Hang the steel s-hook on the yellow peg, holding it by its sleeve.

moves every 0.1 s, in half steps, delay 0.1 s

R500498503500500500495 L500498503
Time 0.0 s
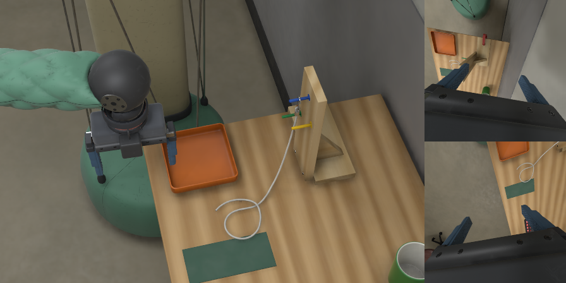C556 R469749414500600500599500517110e347706441 L576727504500600500599500517110e494581533

R506500508503504498500
R515502519508510494480 L502498503
R531510537519520488500
R548520556528530481483
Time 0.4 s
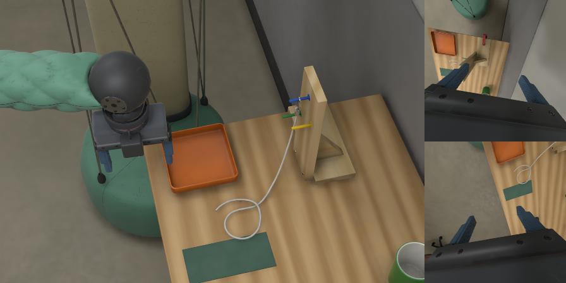C556 R471750416503600504599496512090e347708441 L576727504500600500599500517110e493581533

R559528570537538476500
R565528574540542474484
R569530576542544473500
R567528574541544471484
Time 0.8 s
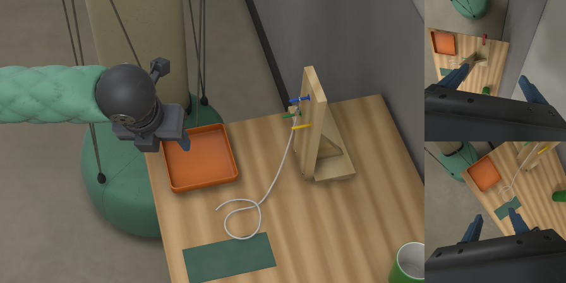C556 R485757431528592529595479477057e349725442 L576727503500600500599500517110e494581533

R568526572539544472500
R569530570542546473484e495588524
R570528568542544473500
R570530565542544470494
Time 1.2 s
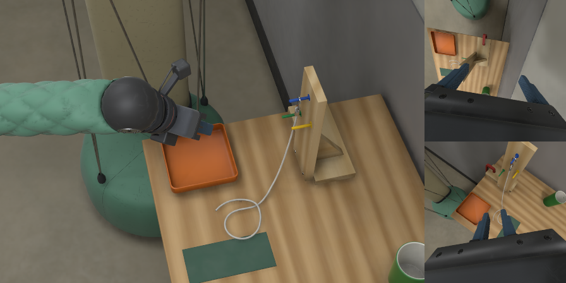C556 R498762444552576539580474446025e348737445 L576727504500600500599500517110e494581533

R569532560541544471500
R570534558541546471500
R567536552541544471500
R567538547539544472500
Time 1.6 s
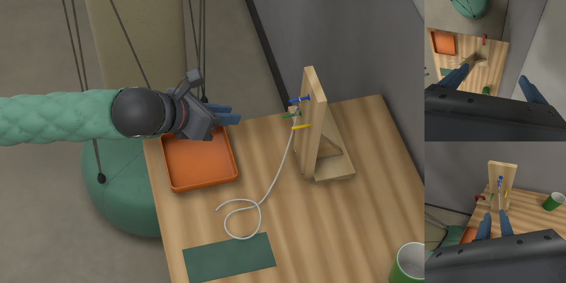C556 R512769455577552538553481417019e347757453 L576727504500600500599500517110e494581533

R559536538535538476500
R549532528530532480500
R535528516522524486500
R522518509513516490500
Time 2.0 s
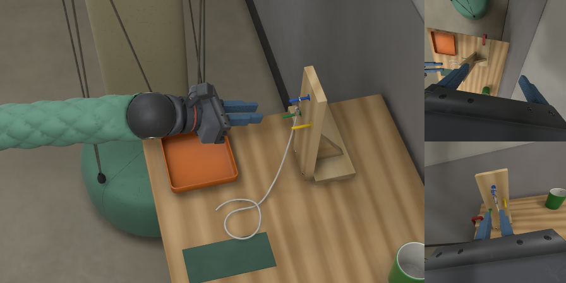C556 R524777462592529525527498404019e350777464 L576727504500600500599500517110e494581532

R512508506505510494500
hold
hold
R500496503500500500500
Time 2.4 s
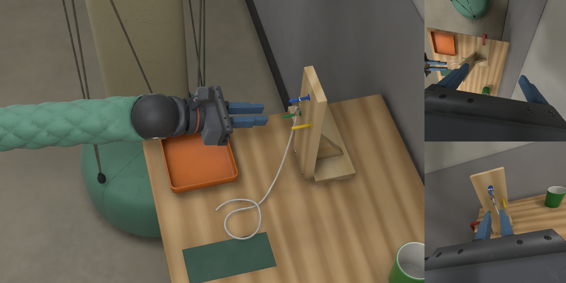C556 R525779462594526522523500403019e350780465 L576727503500600500599500517110e494581532

L500498503
R502498503
R512500506
R526504510
R541508514
R551510517497500500500e550510492
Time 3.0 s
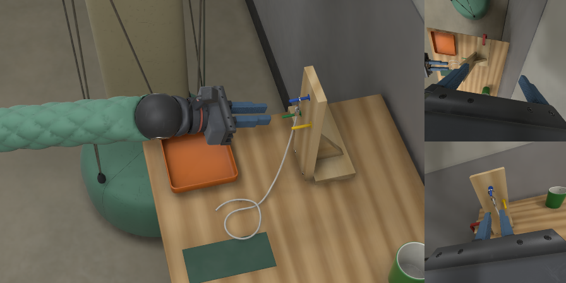C556 R528779463594526522523500403019e353780465 L576727504500600500599500517110e493581532

R555510519e554510491
R549512515e551510494
R541510514500500500500
R531506511
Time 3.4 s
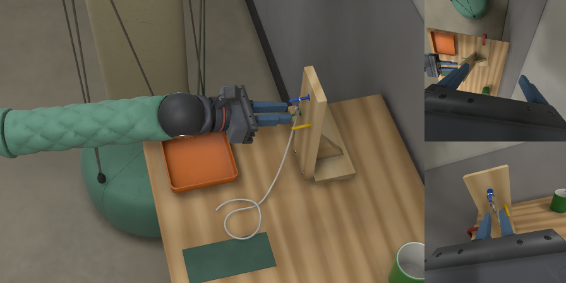C556 R540783466594526522523499403019e365783463 L577727503500600500599500517110e493581532

R520504507
R512500506
hold
hold
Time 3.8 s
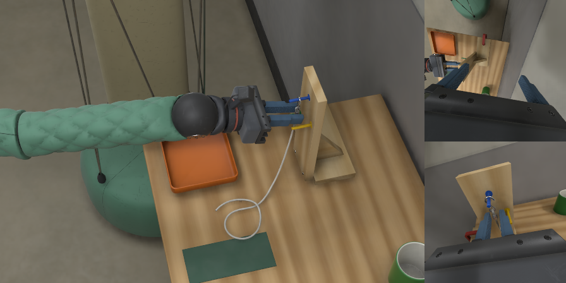C556 R544784467594526522523499403019e368784463 L577727504500600500599500517110e493581532

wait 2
R498496504
R499494506
R499494506
hold
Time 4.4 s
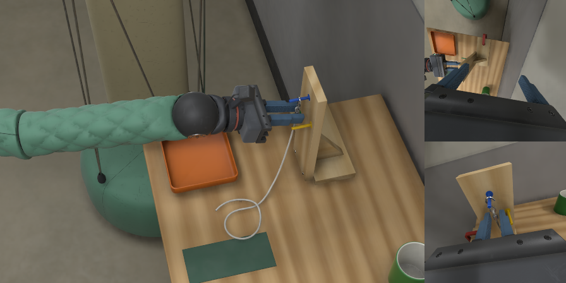C556 R544783467594526522523499403019e368784463 L577727504500600500599500517110e493581532

hold
R498498504500500500481
hold
hold
R498496501
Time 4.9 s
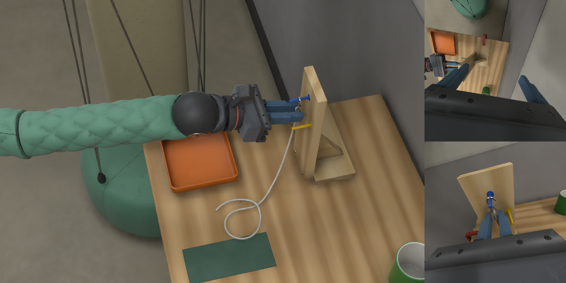C556 R544783468594526522523499403008e368784463 L577727504500600500599500517110e493581532

hold
R500496503
hold
R498494504
R494494505
R486494501
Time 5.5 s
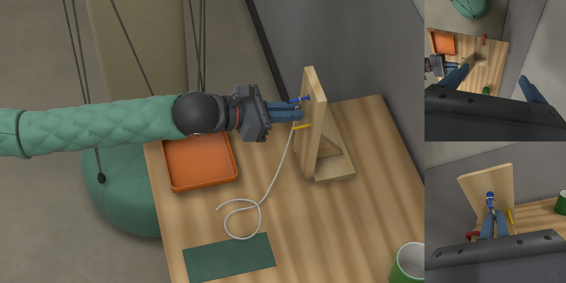C556 R544783468594526522523499403008e368784463 L577727504500600500599500517110e493581532

R479496499
R472496496
R469498496
R473504491
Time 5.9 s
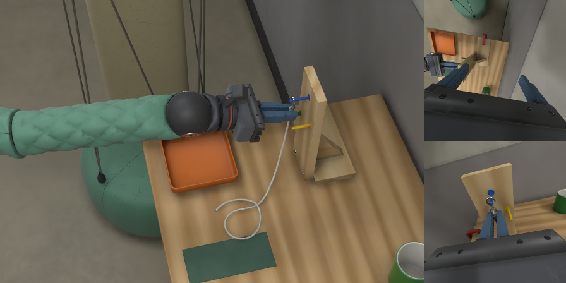C556 R540783467594526522523499403008e364783464 L577727504500600500599500517110e493581532

R481512489
R491526482
R497538477
R505544476503500500500
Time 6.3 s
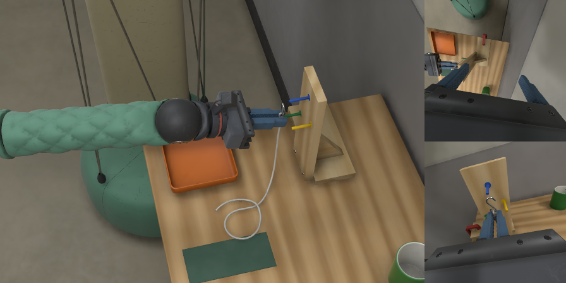C556 R536786464594526522523499403008e360784465 L576727504500600500599500517110e494581532

R510540480
R513528487
R512514496
hold
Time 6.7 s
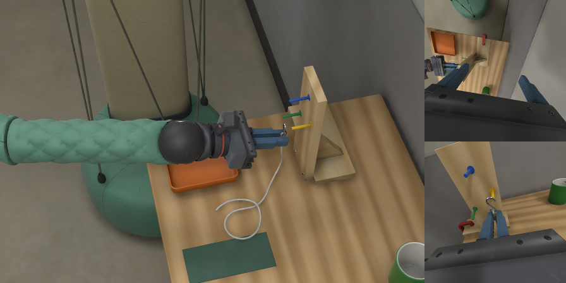C556 R538795459594525522523500403008e363788468 L576727503500600500599500517110e493581532

hold
R500498503
hold
hold
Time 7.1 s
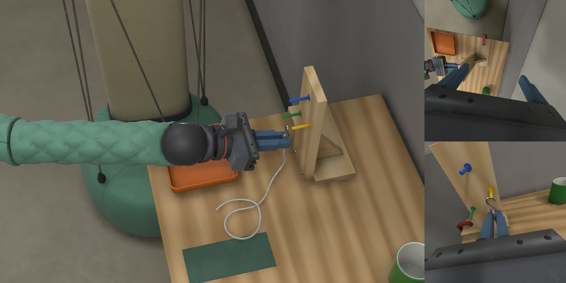C556 R538795459594526522523500403008e363788468 L577727504500600500599500517110e493581532

hold
hold
hold
R502496503
R507496502
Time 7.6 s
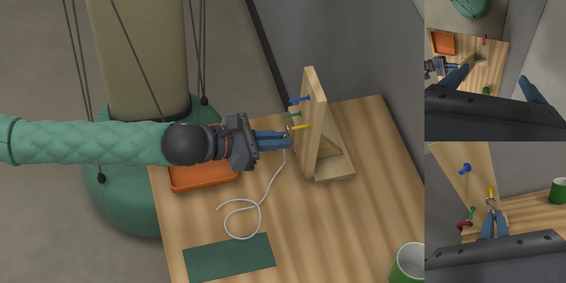C556 R539795459594526522523500403008e363788468 L577727503500600500599500517110e493581532

R514496505
R520498507
R525498509
R525496509
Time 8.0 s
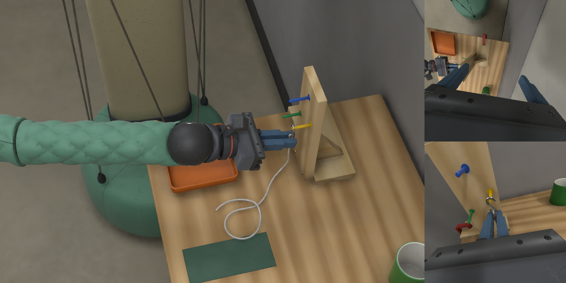C556 R542795459594526522523500403008e366788467 L576727504500600500599500517110e493581532

R519498508
R514500505
hold
R502498503
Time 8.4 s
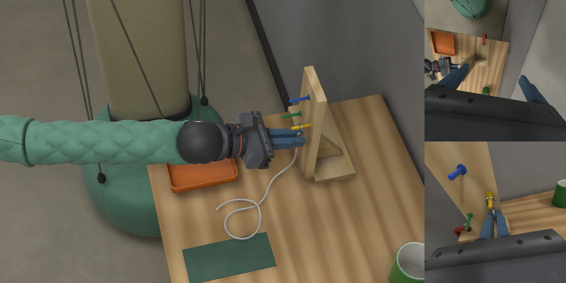C556 R546796460594526522523500403008e370789467 L577727504500600500599500517110e493581532

Re505496496
hold
hold
hold
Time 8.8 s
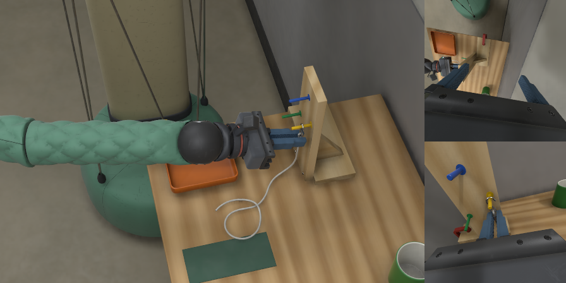C556 R546796460594526522523500403008e370788466 L577727504500600500599500517110e494581532

hold
R500496503500500500513
hold
hold
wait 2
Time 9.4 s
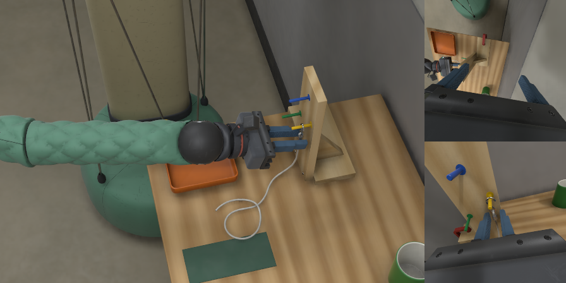C556 R546796460594526522523500403021e370788466 L577727504500600500599500517110e494581532

hold
R493496500
R482492499
R466488496
R447482490
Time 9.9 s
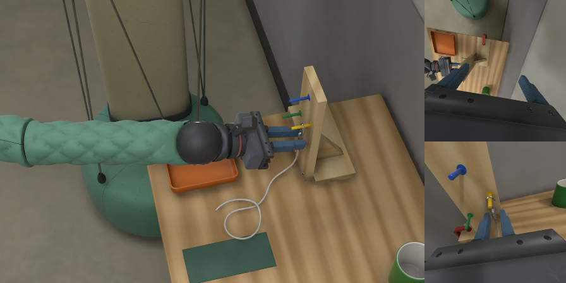C556 R545795460594526522523500403021e369788466 L577727503500600500599500517110e494581532

R431478485
R419474484
R423476486
R440480488
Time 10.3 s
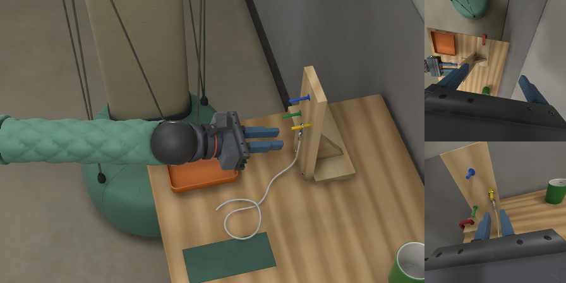C556 R531792457594526522523500403021e356785468 L577727504500600500599500517110e494581532

R462486494
hold
R500498503
hold
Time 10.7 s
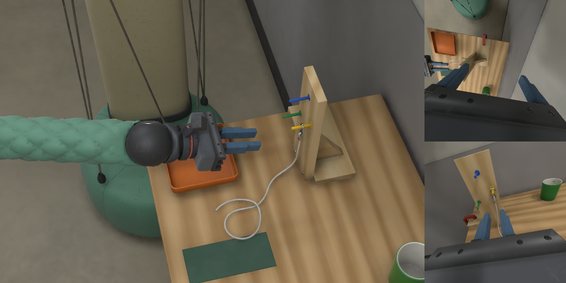C556 R522789455594526522523500403021e348784469 L576727504500600500599500517110e494581532

hold
R500496503
hold
hold
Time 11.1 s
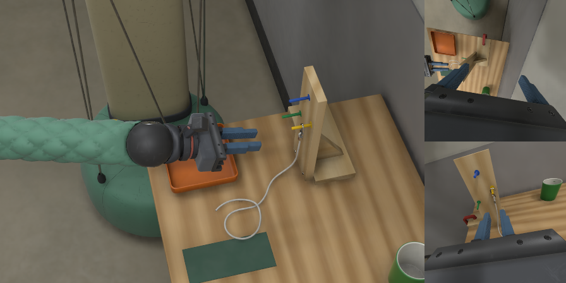C556 R522789455594526522523500403021e348784469 L576727503500600500599500517110e494581532

hold
hold
hold
hold
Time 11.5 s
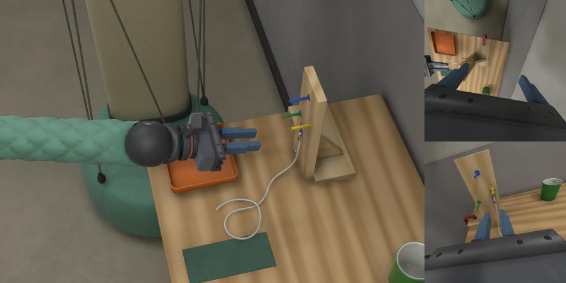C556 R522789455594526522523500403021e348784469 L576727503500600500599500517110e494581532

hold
hold
hold
hold
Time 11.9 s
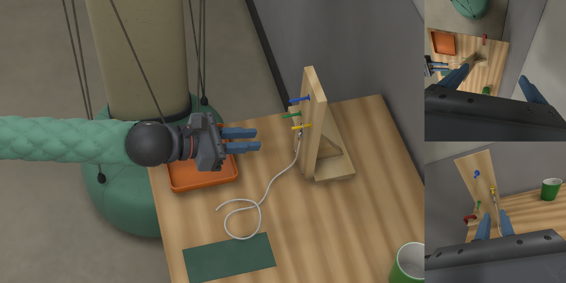C556 R522789455594526522523500403021e348784469 L576727503500600500599500517110e494581532

done
